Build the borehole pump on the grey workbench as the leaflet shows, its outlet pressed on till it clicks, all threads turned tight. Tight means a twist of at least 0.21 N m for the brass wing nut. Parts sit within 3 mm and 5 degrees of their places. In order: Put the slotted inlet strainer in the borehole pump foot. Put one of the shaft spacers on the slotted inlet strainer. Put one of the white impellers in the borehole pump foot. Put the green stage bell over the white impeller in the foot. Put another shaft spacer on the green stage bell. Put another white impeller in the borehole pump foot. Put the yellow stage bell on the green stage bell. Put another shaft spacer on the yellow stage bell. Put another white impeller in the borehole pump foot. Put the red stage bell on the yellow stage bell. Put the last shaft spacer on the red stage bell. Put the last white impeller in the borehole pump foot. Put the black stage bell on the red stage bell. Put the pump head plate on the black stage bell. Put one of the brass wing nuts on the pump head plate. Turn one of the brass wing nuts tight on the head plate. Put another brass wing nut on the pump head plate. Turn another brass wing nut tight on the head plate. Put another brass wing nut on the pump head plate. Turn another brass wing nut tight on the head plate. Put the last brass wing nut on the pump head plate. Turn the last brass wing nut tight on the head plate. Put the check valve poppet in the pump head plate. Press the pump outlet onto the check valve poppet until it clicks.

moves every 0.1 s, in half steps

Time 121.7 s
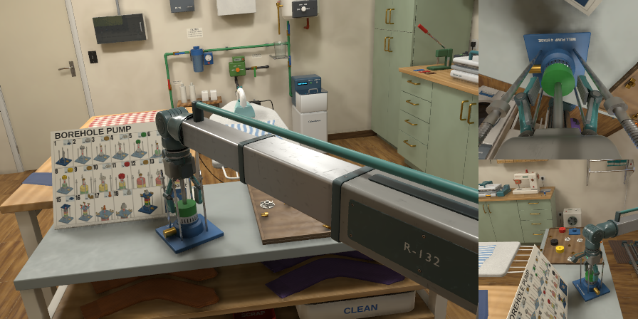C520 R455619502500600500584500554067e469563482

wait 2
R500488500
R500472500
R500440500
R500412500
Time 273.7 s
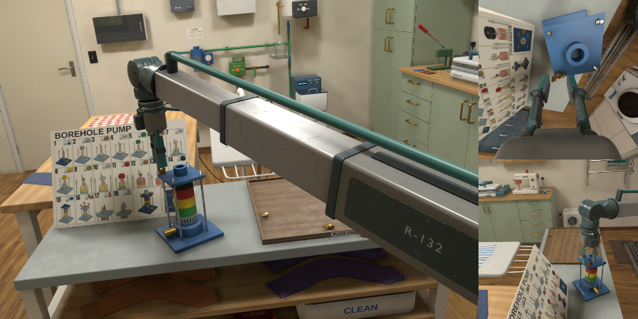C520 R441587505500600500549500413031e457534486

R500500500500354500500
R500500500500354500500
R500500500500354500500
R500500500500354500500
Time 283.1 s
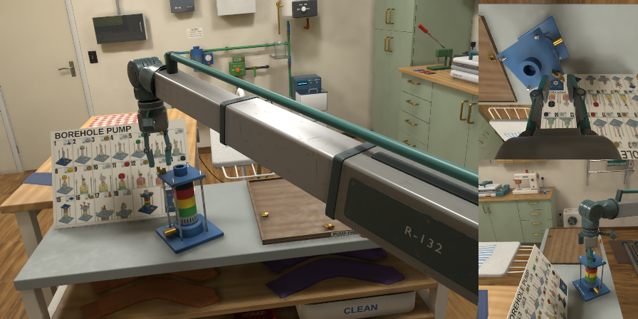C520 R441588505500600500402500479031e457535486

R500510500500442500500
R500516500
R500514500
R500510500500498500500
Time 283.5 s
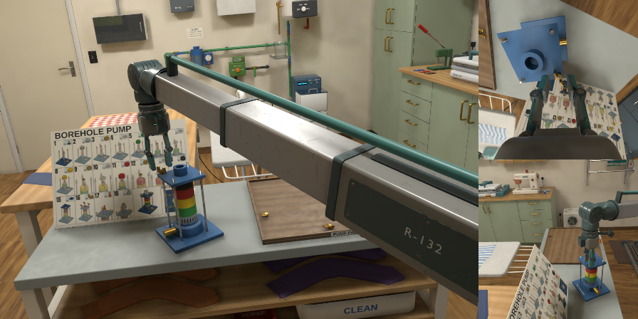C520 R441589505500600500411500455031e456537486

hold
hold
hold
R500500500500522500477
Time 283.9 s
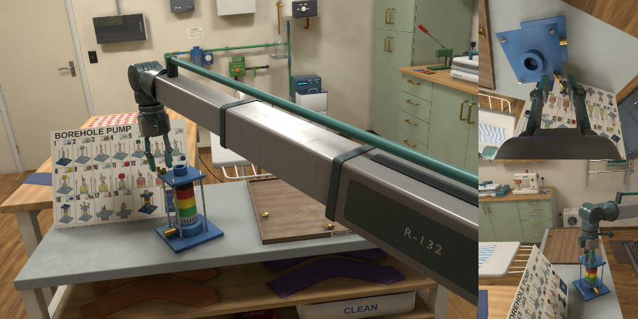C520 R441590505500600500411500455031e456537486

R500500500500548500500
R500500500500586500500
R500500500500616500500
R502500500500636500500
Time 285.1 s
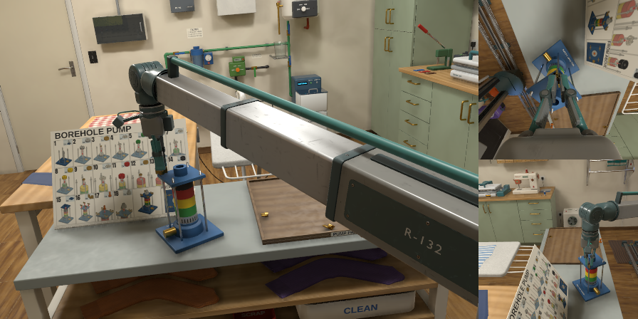C520 R442590505500600500512500599007e457537486

R498498502500588500500
R500500502500566500500
R500500502500556500500
R500500502500552500500
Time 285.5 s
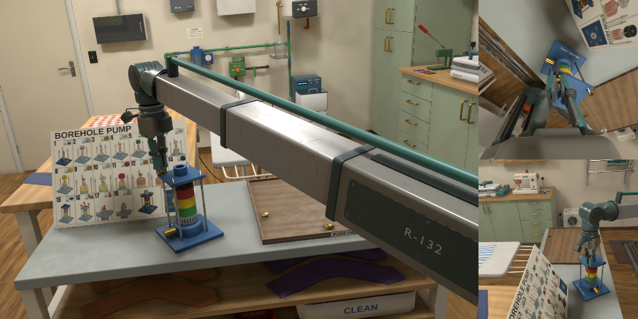C520 R441590505500600500549500587008e457537486

R500500502500552500500
R500500500500552500500
R500500500500550500500
R500500500502542500500
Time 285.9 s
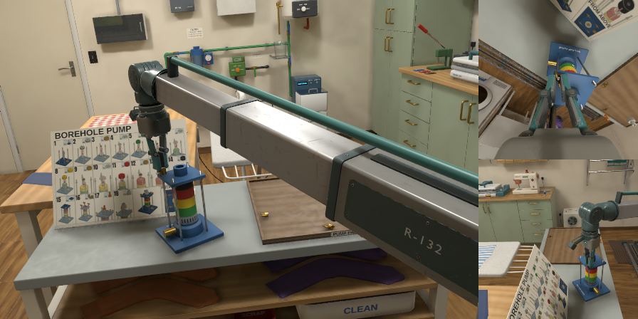C520 R441590505500600500572500570009e457537486

R500500500500532500497
R502500500500524500507
R502500500500520500500
R500500500500496500510
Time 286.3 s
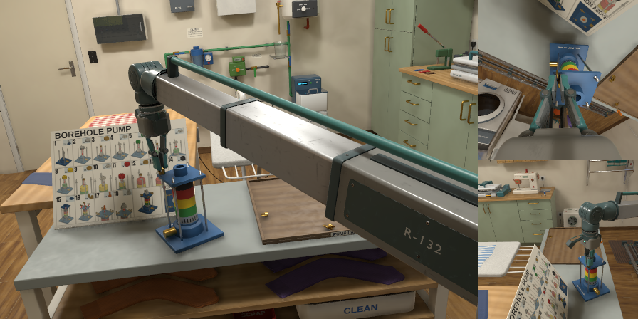C520 R441590505500600500581500559008e457537486

hold
R498500500500488500496
hold
hold
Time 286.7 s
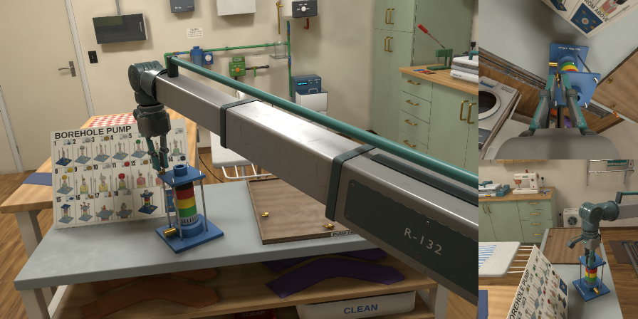C520 R441590505500600500577500564006e457537486

R500500500500514500500
R500500500500528500500
R500500500500528500500
hold
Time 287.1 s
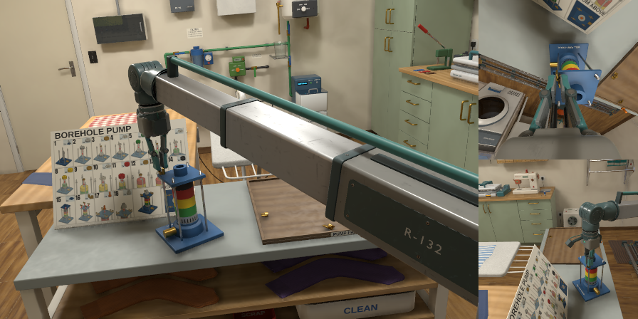C520 R441590505500600500584500554008e457537486

hold
R500500500500502500496
hold
hold
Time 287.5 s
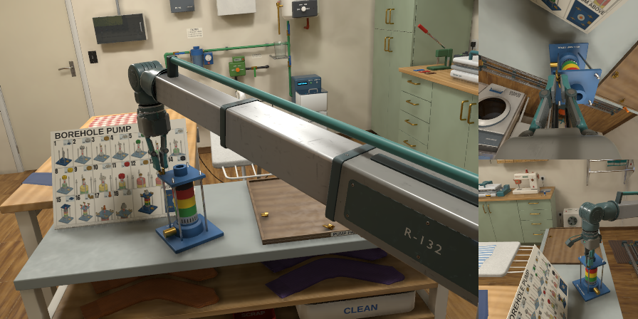C520 R441590505500600500584500554008e457537486

R500500500500502500508
hold
hold
R500500500500504500528
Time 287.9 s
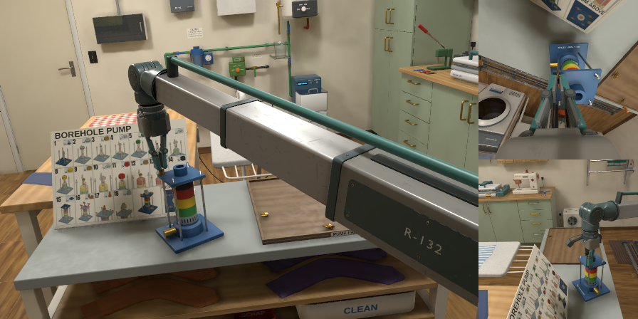C520 R441590505500600500584500553007e457537486

hold
hold
hold
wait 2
R500494500
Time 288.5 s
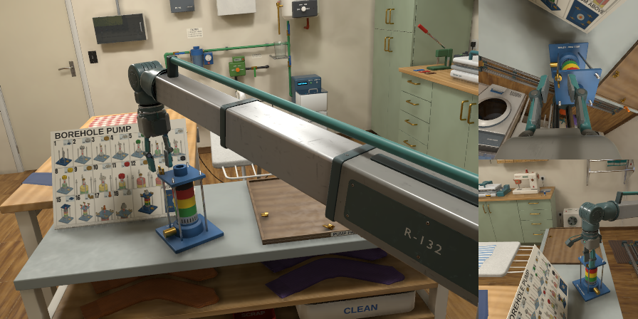C520 R441590505500600500585500553034e457537486

R500482500
R512470501500496500500
R536460504500488500500
R568462508500476500500
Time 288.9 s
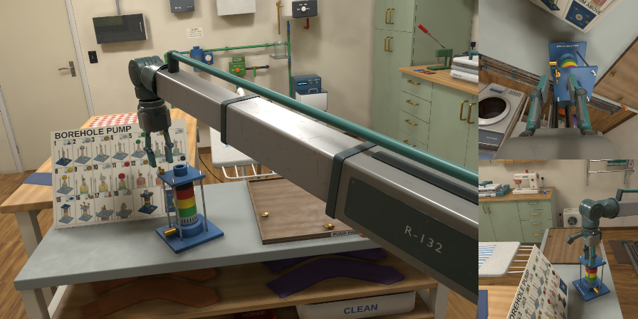C520 R443586505500600500584500555034e458533486

R600474511500466500500
R620490511500458500500
R632502514500454500500
R632514516500450500500
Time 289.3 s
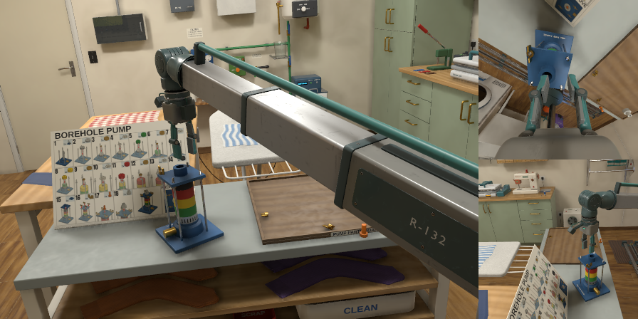C520 R461583507499600500570500571034e475531487

R629528517500448500500
R623546520500448498500
R612566520500448498500
R602582521500450498500
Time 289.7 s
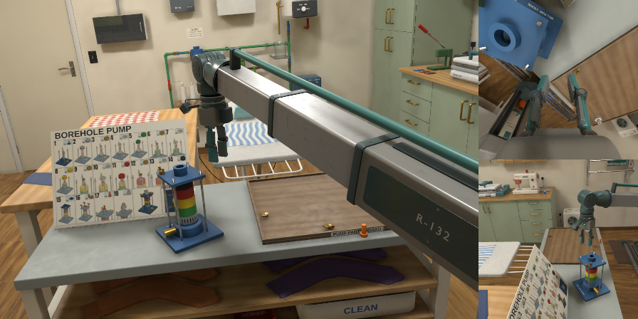C520 R482589510500600500546500589034e494537489

R592594521500452500500
R585602522500452500500
R581606521500452500500
R575602520500454498500
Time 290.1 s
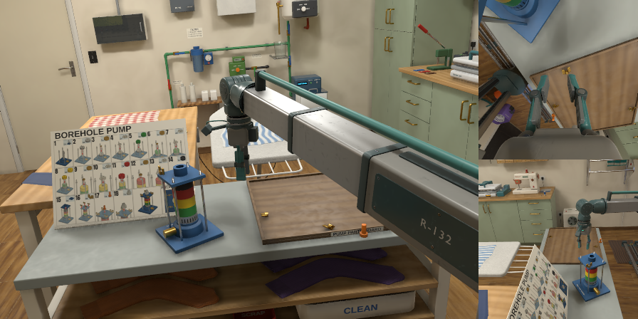C520 R497606514499600500520500598034e507551491

R568592518502460498500
R556574516502468500500
R540554513500476500500
R523532507500484500500
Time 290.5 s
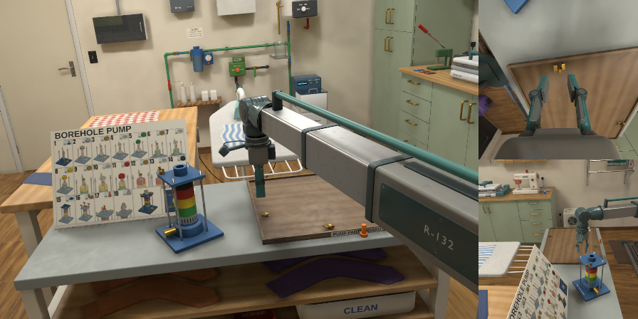C520 R507619516500600500499500600034e516563493

R511516504
R504506501
hold
hold
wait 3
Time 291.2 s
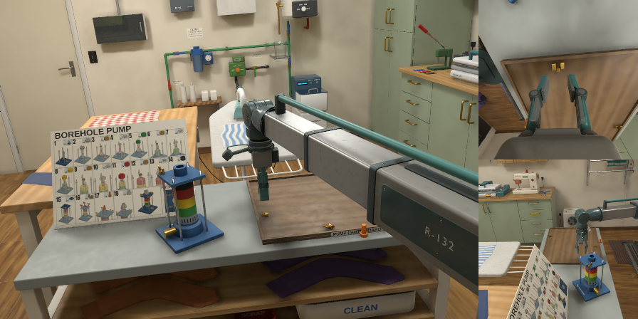C520 R508621517500600500495500600034e517565494

R500512500500502500508
R500526500500504500500
R500548500500506500500
R500560500500508500500
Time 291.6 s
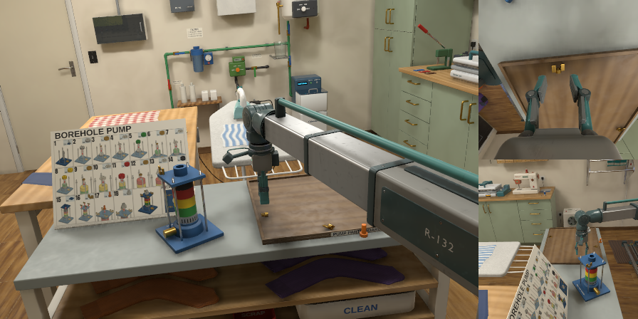C520 R508625517500600500497500600042e517568494

R498562500
R498556500
R498544500500502500500
R500536500
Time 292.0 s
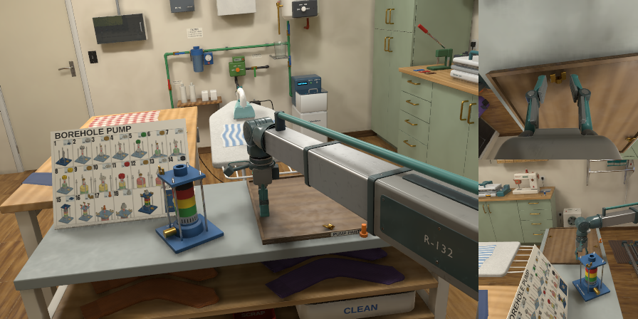C520 R508634517500600500500500600042e517577494

hold
R500512500
hold
R500500500
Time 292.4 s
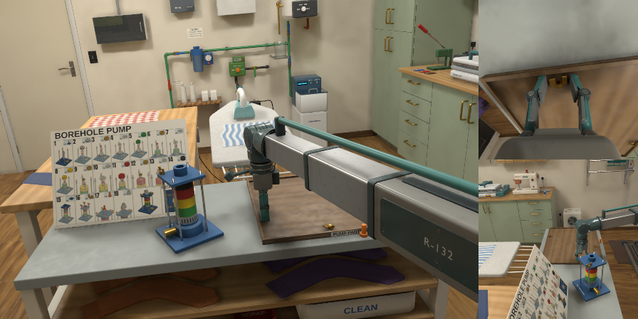C520 R508637517500600500500500600042e517579494

hold
hold
hold
R500500500500500500483
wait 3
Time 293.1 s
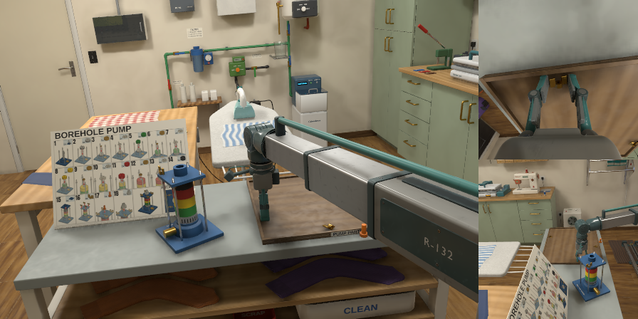C520 R508637517500600500500500600032e517579494

hold
hold
hold
R500500500500500500492
hold
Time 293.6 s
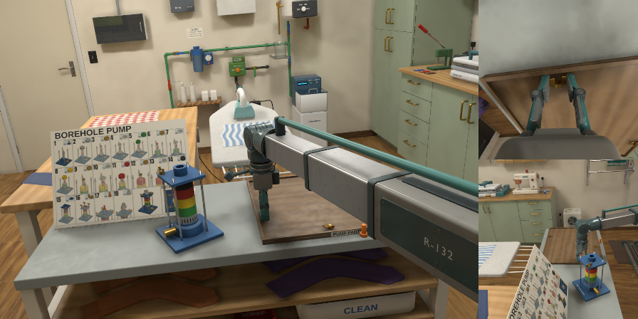C520 R508637517500600500500500600030e517579494

hold
hold
hold
R500488500
R500470500
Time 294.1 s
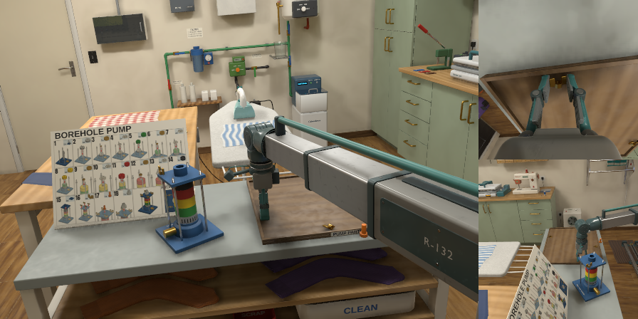C520 R508636517500600500500500600030e517579494

R496436499
R491408496499498506500
R478388489492494527500
R464380484486490554500
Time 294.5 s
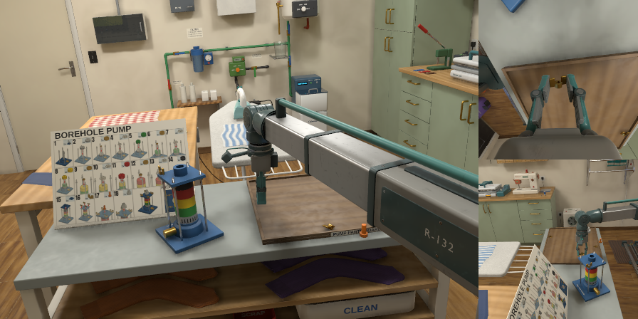C520 R506622516493600498498502600030e518567493

R453380480482488576500
R446378476479486588500
R440378473481486592500
R436380472483486592500
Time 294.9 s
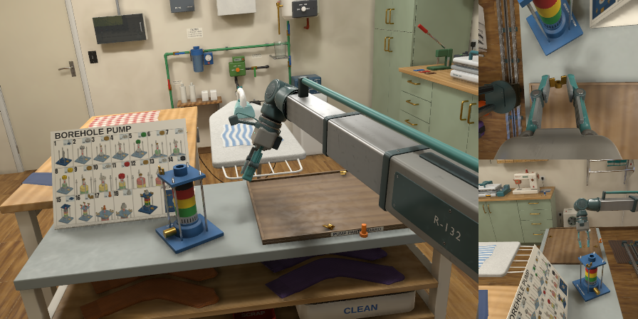C520 R497602512448584486488509599030e532556496

R431394469484488595500
R427412468486490595500
R418440462488492596500
R414464461488492594500
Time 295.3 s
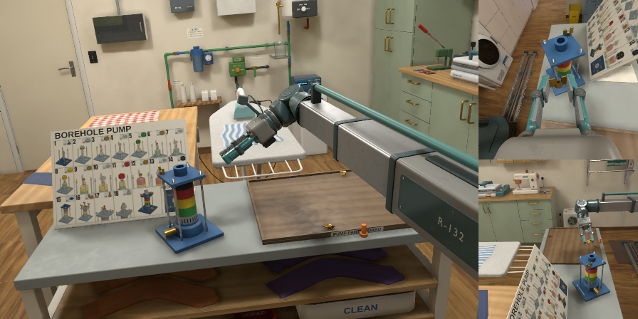C520 R484588506414546477477507597030e539561496

R414488461490496586500
R420506465490498576500
R438514473494500558500
R457514479496500540500
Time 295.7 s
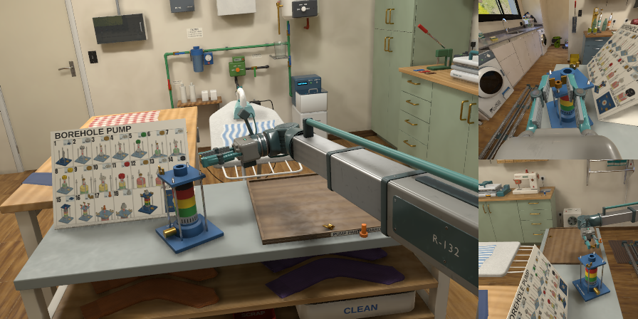C520 R471588501404506474474501597030e534581492

R480510490
hold
R496502497500500502500
hold
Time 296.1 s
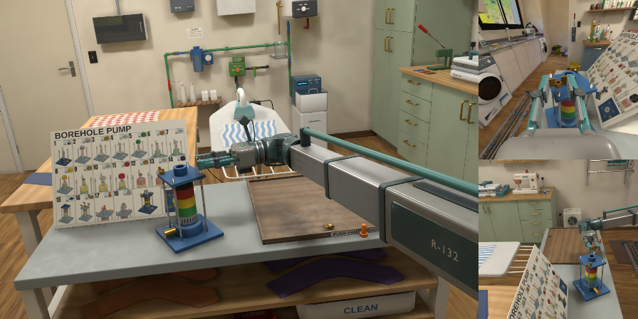C520 R470589500403500474474500597030e532586491

hold
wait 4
R500502500
R500506500
R500510500
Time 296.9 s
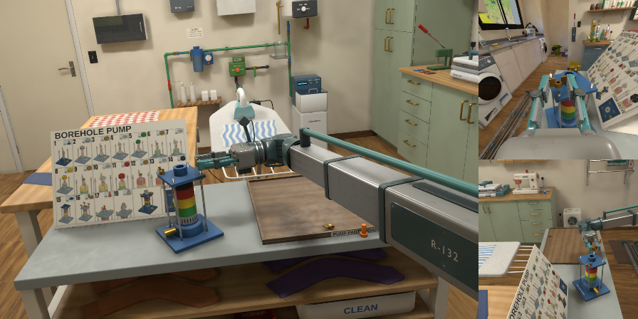C520 R470589500403500474474500597030e532587491

R500512500
R500514500
R500514500
R500514500
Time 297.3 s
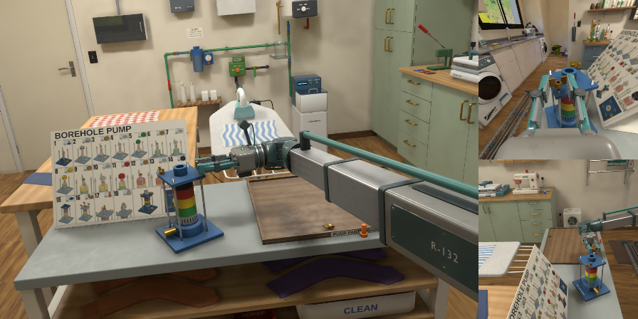C520 R470592500403500474474500597030e532589491

R500514500
R500514500
R500512500
R500510500
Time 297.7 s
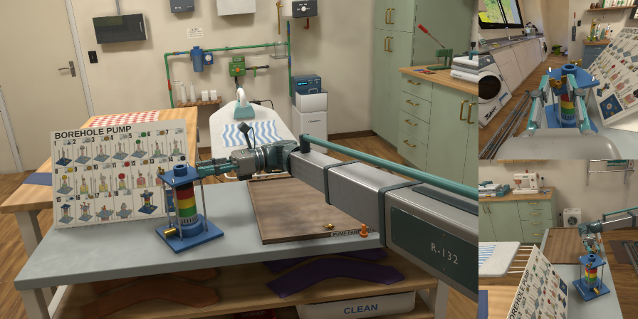C520 R470594500403500474474500597030e532591491

hold
hold
R498502500500500500510
R498502500500500500507
hold
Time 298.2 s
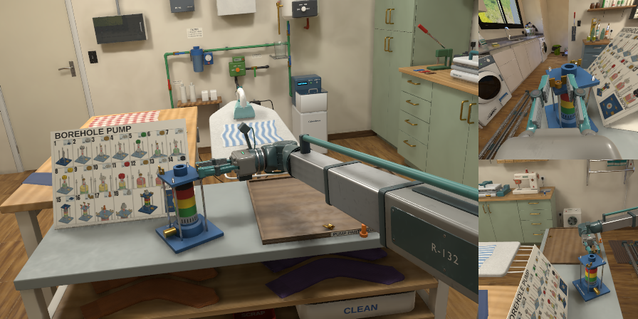C520 R470594500403500474474501597033e532591491

hold
hold
hold
R500498500504500493500
R502494500507500479500
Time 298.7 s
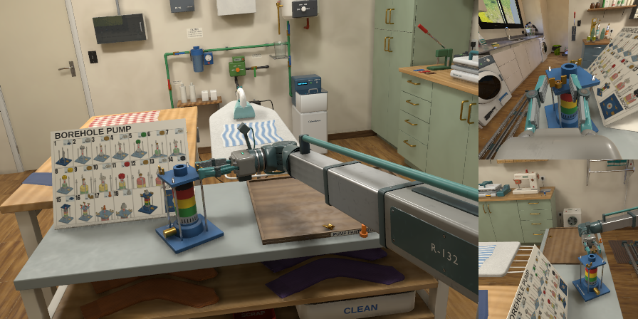C520 R469594500403501474474500597039e532591491

R502488500510500463500
R502486500513500450500
R500486500517500440500
R500484502518500432500
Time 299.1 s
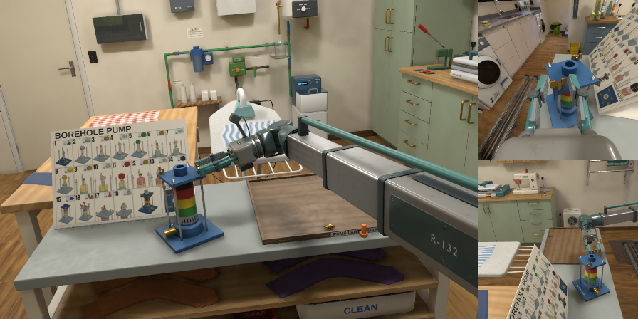C520 R470593500407526475474500597037e530577490

R498484502522500427500
R498482502522500423500
R496484499523500421500
R498486500521500419500
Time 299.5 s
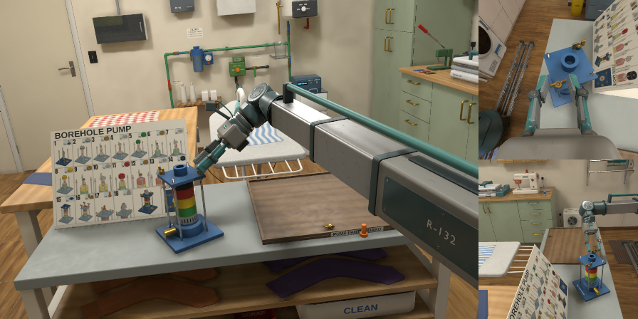C520 R469590500427565480474500596037e520555488

R496488499521500419500
R496488499523500421500
R494490499522500425500
R496490499521500431500
